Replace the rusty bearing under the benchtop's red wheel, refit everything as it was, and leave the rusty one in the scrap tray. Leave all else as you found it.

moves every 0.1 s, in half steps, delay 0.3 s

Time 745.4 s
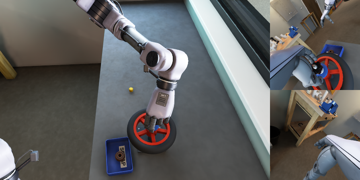C551 R423663269500600500533500406096t515488623i526605624m505606625r484606622l460602603e358566327 L519641333500600502521498598052t515487624i524419626m505420625r489460566l473462559e473584418

L499500496498398498500
L500500498500396498500
L500500500500398498500
L500498498500412498500
L500500498500430498500
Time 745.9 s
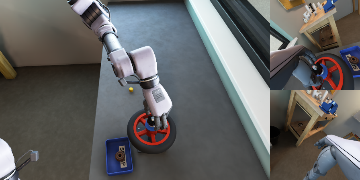C551 R423663268500600500533500406096t515488623i526605624m505606625r484606622l460602603e358566327 L518641333499600500444499583052t515487624i524419626m505420625r489460566l473462559e462592422

L500500500502460498500
hold
hold
Lt500498500i500502500m500502500
Lt500495500i500505500m500505500
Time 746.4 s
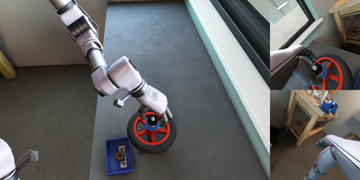C551 R423663268500600500533500406096t515488623i526605624m505606625r484606622l460602603e358566327 L518641332500600500404500529052t515487624i524419626m505420625r489460566l473462559e451599409

Lt500491500i499508500m500508500
Lt500489500i499510500m500510500
Lt500489500i499511500m500511500
Lt500495500i499506500m500502500
L500500500t501494498i500505498m500504498
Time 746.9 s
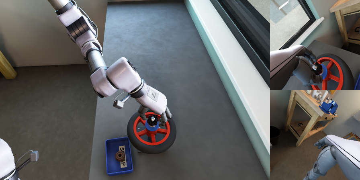C551 R423663268500600500533500406096t515488623i526605624m505606625r484606622l460602603e358566327 L518641333500600500404500529043t515482624i523424626m505425625r489460566l473462559e451599409

Lt502475492i499513496m500512495r500500498l500500498
Lt504461483i498521492m500520491r500500497
Lt505457480i498524492m500522491l500500497
Lt506457480i498525491m500523490r500500497
Lr500500497l500500498
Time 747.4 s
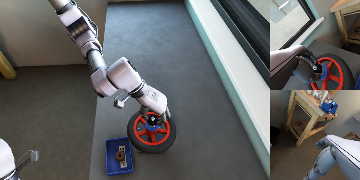C551 R423663268500600500533500406096t515488623i526605624m505606625r484606622l460602603e358566327 L518641333500600500404500529030t515475624i523430625m505430625r489460565l473462558e451599409

L500500500500502500500t506460482i498524492m500521491l500500498
L500500500500516500500t505467487i498520494m500518493r500500497l500500498
L500500500500536500500t505469488i499518495m500516494l500499498
L500500500500556500500t504467487i498520494m500517494r500499497l500499498
L498500500500566500500t502463484i498523493m500518493l500499498
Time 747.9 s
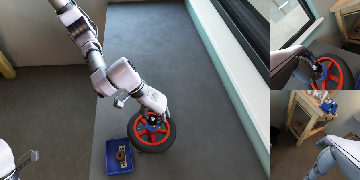C551 R423663268500600500533500406096t515488623i526605624m505606625r484606622l460602603e358566327 L518641333500600500405500531028t514474624i522431625m505431625r489460560l473462555e451599410

L498500498498564500500t500459481i498525491m500519492l500499498
L498500498498552500500t497458479i498527490r500499499
L502500502500530500500t497459480i498524491l500499499
L500498500500512500500t495458479i498527490m500520491r500499499
hold
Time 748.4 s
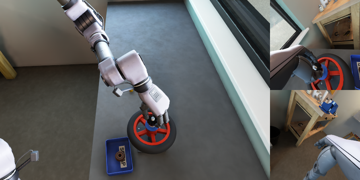C551 R423663268500600500533500406096t515488623i526605624m505606625r484606622l460602603e358566327 L518641333500600500430500571023t522472623i522432625m505435624r488459557l472461552e459594421

Lt492458479m500521491
Lt495465485i498521493m500516493
L500500500500494502500t497488497i500507498m500506498
L500500500500484502500t500499500i500500499m500500499
L500500500500478500500t500500499i500500499m500499500
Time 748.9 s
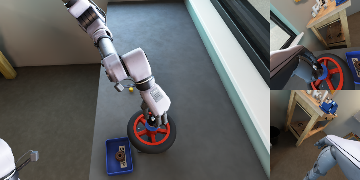C551 R423663268500600500533500406096t515488623i526605624m505606625r484606622l460602603e358566327 L518641333501600500435500576022t525471623i522433625m505435624r488458556l472460551e460594421

L500498500500478500500t500499499i500501500m500499500
L500490500500484500500t500499499i500501500
L500476500t501501500i500499500m500498500
L502454500t499506500i500495500m500494500r500501503l500501502
L501440504t495510501i501491500m500489500r500501505l500501504
